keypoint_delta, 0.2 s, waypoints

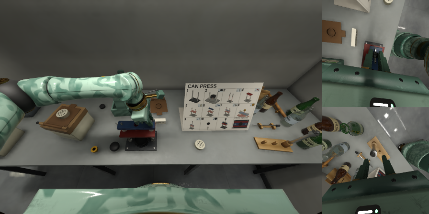R 708 415 218, -1 100 -1, -50 -1 -87, 38. L -46 421 254, 27 96 0, -2 0 -100, 16. Base. Head 0 52. Camera 1427, 0 78 62, 100 0 0

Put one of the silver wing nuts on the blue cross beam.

R500500500 L500504503499501510502501477 B500500500
